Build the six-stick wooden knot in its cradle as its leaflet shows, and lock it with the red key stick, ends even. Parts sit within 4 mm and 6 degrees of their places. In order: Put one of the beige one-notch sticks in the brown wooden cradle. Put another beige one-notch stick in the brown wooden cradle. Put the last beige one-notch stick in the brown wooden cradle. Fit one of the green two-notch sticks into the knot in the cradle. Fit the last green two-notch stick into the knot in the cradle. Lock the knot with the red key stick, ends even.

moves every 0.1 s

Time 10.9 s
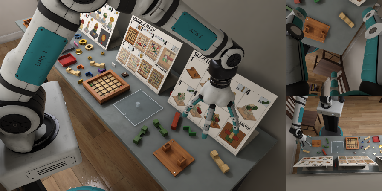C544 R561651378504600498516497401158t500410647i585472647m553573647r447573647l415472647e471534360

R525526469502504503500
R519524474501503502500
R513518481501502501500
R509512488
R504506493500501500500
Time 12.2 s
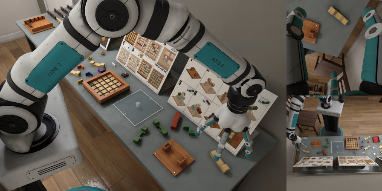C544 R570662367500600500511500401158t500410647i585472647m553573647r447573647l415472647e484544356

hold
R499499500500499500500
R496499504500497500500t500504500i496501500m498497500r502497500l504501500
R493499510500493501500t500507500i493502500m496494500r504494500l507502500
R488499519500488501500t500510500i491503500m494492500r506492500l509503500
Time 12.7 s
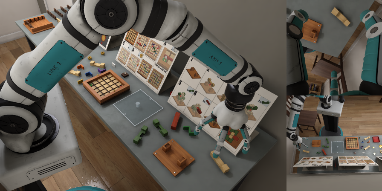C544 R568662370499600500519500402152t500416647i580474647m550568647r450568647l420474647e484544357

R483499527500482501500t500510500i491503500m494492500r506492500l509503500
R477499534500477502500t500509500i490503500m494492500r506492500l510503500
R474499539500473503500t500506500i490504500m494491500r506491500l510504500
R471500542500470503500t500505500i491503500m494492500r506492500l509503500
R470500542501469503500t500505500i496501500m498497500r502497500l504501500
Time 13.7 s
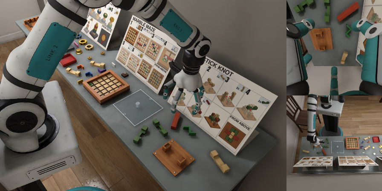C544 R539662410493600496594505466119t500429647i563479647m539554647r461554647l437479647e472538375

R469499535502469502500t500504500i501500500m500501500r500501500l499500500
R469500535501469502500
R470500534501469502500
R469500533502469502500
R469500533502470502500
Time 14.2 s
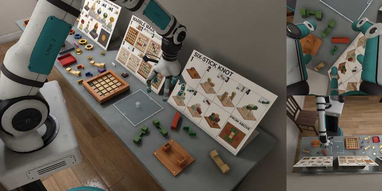C544 R521663432493600494595509531117t500433647i563479647m539554647r461554647l437479647e464537383

R469500533502470502500
R469501533502469502500
R468501532502469502500
R468501532502469502500
R467501532502469502500
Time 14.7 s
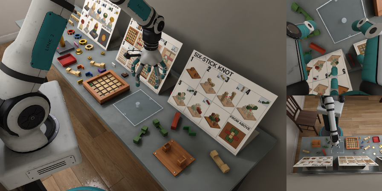C544 R503664451494600492560510579118t500433647i563479647m539554647r461554647l437479647e457538392

R467501532502469501500
R466501532502469501500
R465502532503469501500
R465503532503469501500
R464502533502469501500
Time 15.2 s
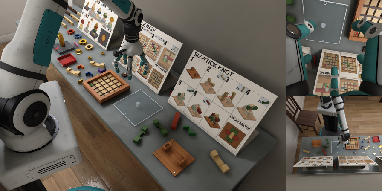C544 R486665467497600493510507599118t500433647i563479647m539554647r461554647l437479647e450540400

R463502533502469501500
R462503533503470501500
R462504532503470501500
R462503533503470501500
R461504532503472500500
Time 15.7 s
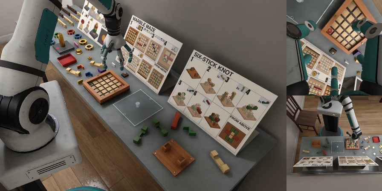C544 R463668488499600496449503586118t500433647i563479647m539554647r461554647l437479647e441545410

R462504530503473500500
R466503526503477500500
R472503520503482500500
R480502513502487500500
R487501508501492500500
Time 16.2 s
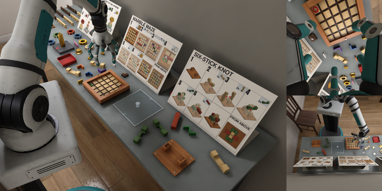C544 R448670500500600499422501562118t500433647i563479647m539554647r461554647l437479647e434550416

R493499504501496501500
hold
hold
R500499498
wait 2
R500499498
hold
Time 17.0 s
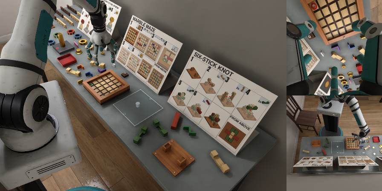C544 R447670501500600500420500561118t500433647i563479647m539554647r461554647l437479647e433551417

R501498498
R500498498
hold
hold
B499502500
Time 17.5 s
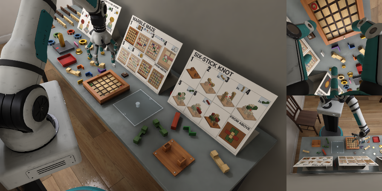C544 R447670501499600500420500561118t500433647i563479647m539554647r461554647l437479647e433550416

B498510500
B495520500
B492529500
B491536500
B490540499
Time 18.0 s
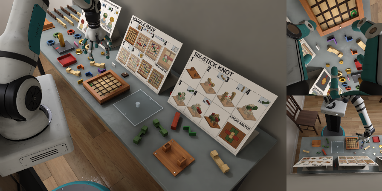C544 R438670512500600500420500561118t500433647i563479647m539554647r461554647l437479647e425551426

B490541499
B490539500
B491535500
B493528500
B495518500
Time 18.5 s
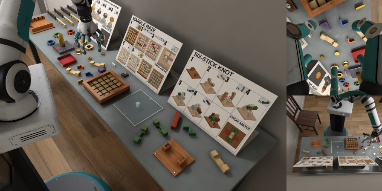C544 R426670527500600500421500561118t500433647i563479647m539554647r461554647l437479647e412550442

B498508500
hold
hold
hold
hold
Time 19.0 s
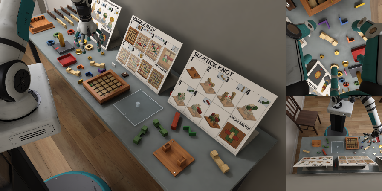C544 R425670527499600500421500561118t500433647i563479647m539554647r461554647l437479647e411550443

hold
hold
hold
R500499503
R501501509501500500500
R503505516
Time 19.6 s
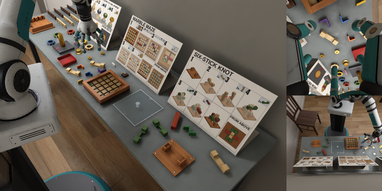C544 R426670530499600500421499561118t500433647i563479647m539554647r461554647l437479647e411552445

R504510521501500499500
R504516525
R504522526
R504529522501499500500
R503534517
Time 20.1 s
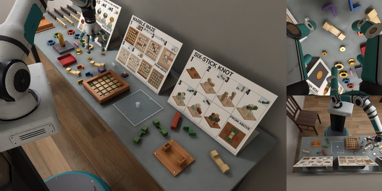C544 R428681543500600501420500560118t500433647i563479647m539554647r461554647l437479647e413568454

R502532511500500500500
R501527506
R500519502500500500500
R500512500
hold
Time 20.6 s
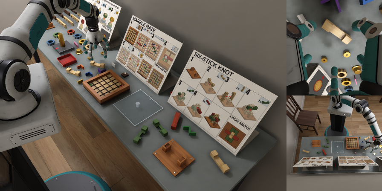C544 R429694547500600500420500560118t500433647i563479647m539554647r461554647l437479647e414581459

R500501498
hold
hold
R499503499
R499508499
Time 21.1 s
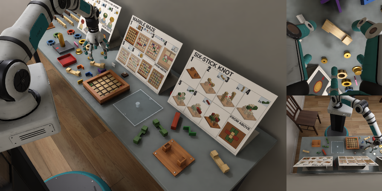C544 R429696547500600500420500560118t500433647i563479647m539554647r461554647l437479647e414582459

R499515498
R500519498
R499521498
R499518499
R499515499
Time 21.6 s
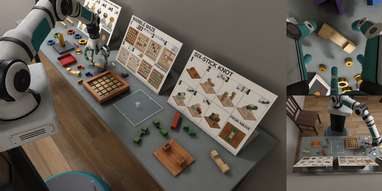C544 R429706547500600500420500560118t500433647i563479647m539554647r461554647l437479647e414590461

R500512498
R500508498
R500504499
R499502499
R499500498
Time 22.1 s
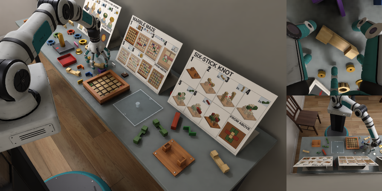C544 R429711547500600500420500560118t500433647i563479647m539554647r461554647l437479647e414593462

hold
hold
Rt500502500m499498500r501498500
Rt500505500i496501500m497496500r503496500l504501500
Rt500509500i493502500m495493500r505493500l507502500
Rt500510500i490503500m494491500r506491500l510503500
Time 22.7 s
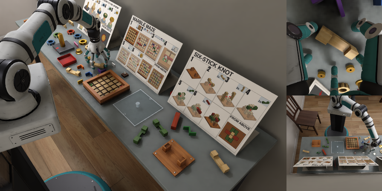C544 R429711547500600500420500560109t500437647i561480647m536551647r464551647l440480647e414593462

Rt500508500i490503500m494491500r506491500l510503500
Rt500506500i496501500m497496500r503496500l504501500
Rt500493500i496502500m501500500r502497500l504501500
Rt500501499i497501499m498496499r502498499l503501499
Rt500506499i492503499m495492499r505493499l508503499
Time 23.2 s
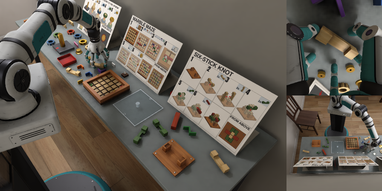C544 R429711547500600500420500560097t500440647i551483647m533546647r469543646l449483647e414593462

Rt500510499i492503499m494491499r505492499l508503499
Rt500509499i492503499m494490499r505493499l508503499
Rt500510499i494502499m494489499r504495499l506502499
hold
hold
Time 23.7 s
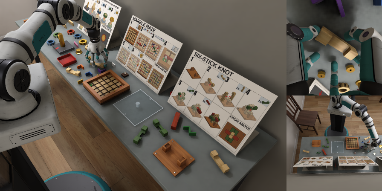C544 R429711547500600500420500560086t500443646i541487645m531546646r476534645l459487645e414593462

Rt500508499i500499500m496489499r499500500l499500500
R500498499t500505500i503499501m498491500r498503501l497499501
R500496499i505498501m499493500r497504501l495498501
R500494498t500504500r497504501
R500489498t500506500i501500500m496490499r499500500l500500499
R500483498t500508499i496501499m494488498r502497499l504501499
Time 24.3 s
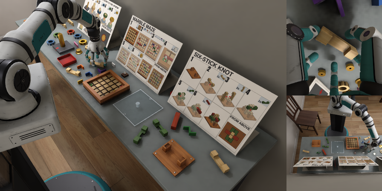C544 R429710547500600500420500560090t500443647i545485646m532545647r473537646l455485646e414591461

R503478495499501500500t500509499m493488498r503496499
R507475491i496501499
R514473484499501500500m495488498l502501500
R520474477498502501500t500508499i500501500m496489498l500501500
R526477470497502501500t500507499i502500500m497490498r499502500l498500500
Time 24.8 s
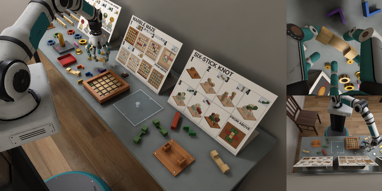C544 R435696541499600498422501562086t500443647i541487645m531545647r475534645l459487645e417578457

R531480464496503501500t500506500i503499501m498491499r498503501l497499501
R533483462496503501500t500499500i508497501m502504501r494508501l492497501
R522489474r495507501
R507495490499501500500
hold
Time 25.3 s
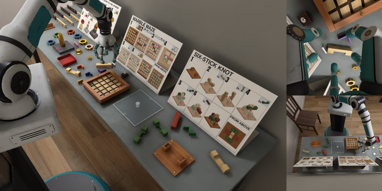C544 R448689526498600494424502565086t500448646i548484646m530541646r470541646l452484646e423567451

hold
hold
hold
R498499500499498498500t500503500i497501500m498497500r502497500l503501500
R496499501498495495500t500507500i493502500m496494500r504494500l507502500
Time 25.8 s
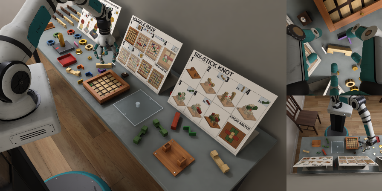C544 R447689527499600493423504564087t500448646i549484646m530541646r470541646l451484646e423567452

R492500503497490491500t500510500i490503500m494492500r506492500l510503500
R490501505495487487500t500504500i496501500m497496500r503497500l504501500
R487502508493484483500t500504500i496501500m497496500r503497500l504501500
R485502510493481480500i497501500r502497500l503501500
R484501511494479477500t500509498i487504497m492489497r507489497l513504497
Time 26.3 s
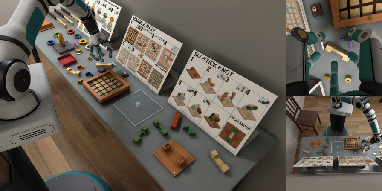C544 R442691531532594487414535536067t500458646i539487646m525534646r476534646l460487646e412572456

R484500512494479476500t500501500i499501500m499499500r500499500l502501500
R484500511495480476500t500504500i494502499m496494499r504495499l506502499
R484501511496481477500t500498502i505499502m503504502r497504502l495499502
R485501510497483480500m502503501l496499501
R487500508498486483500
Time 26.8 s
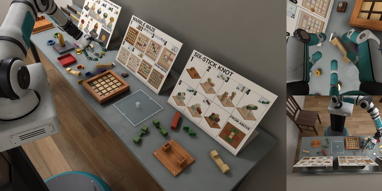C544 R435691538570572498429570503063t500460647i538488647m523532647r477532647l462488646e396580460

R491499505499489488500t500499500
R494500503500493493500
R497499501500497496500
hold
hold
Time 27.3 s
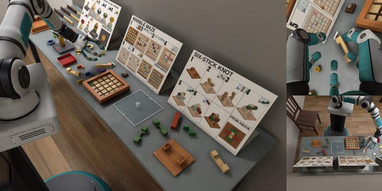C544 R432691540577564504436577497065t500459647i539488647m524533647r476533647l461488647e391583461

R500504498
R500510498
R500516498
R500521498500499500500
R500522498
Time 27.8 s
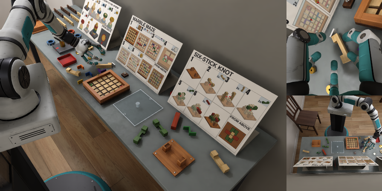C544 R433699540577564504436577496065t500459647i539488647m524533647r476533647l461488647e391588462

R500519498
R499516498
R499513499
R500509499
R500505498
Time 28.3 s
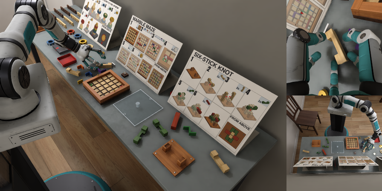C544 R432707540577564504436577496065t500459647i539488647m524533647r476533647l461488647e391596463

hold
R500500499
hold
R500499499m500501500r500501500
Rt500502500i498500500m499499500r501499500l502500500
Rt500506500i495501500m497496500r503496500l505501500
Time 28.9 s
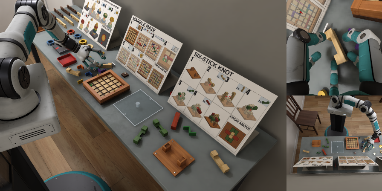C544 R432707540577564504436577496063t500460647i538488647m524532647r476532647l462488647e391596463

Rl508503500
Rt500506500i495502500m497496500r503496500l505502500
Rt500506500i495502500m497496500r503496500l505502500
Ri495502500m497496500r503496500l504501500
Rt500502499i497501499m498498499r502498499l503501499
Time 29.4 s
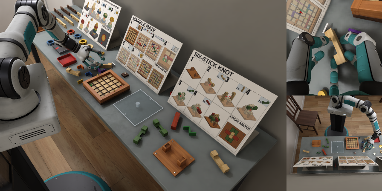C544 R432707540577564504436577496047t500469647i530490647m519526647r481526647l470490647e391596463

Rt500503499i496501499m497497499r503497499l504501499
Rt500501500i499500500m498499500r501499500l501500500
Rm498499500r501499500
Rt500499500r502499500
Rt500499500m498499500r502499500
hold
R500498499r502499500
R501495499m498499500
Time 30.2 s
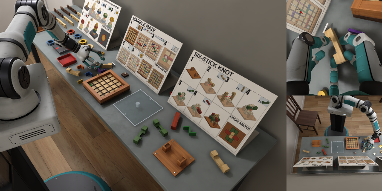C544 R433707540577564504436577496045t500470646i529490647m518525647r481524647l471491646e391596463

R502490499r503499500
R503484499
R504478499
R506474499m497498499r503500499
R508472499
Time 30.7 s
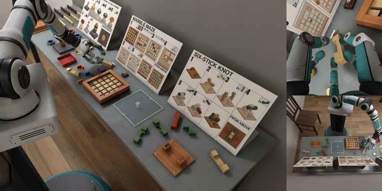C544 R435697540577564505436577496045t500470646i529490647m519525647r482524647l471491646e392588462

R511470499
R512468499m497499498r503500499
R512469499
R511471499
R509478499m497499499
